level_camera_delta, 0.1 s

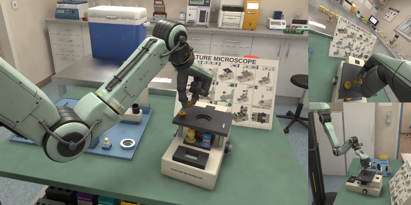R 126 352 708, 0 100 1, 78 0 63, 9, tips 20 36 148, 21 74 150, 8 54 76, -14 52 67. Camera 561, 1 45 89, 100 -3 0

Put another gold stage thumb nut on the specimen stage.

R549496476500512499491t501510497i502490497m500500500r500500500
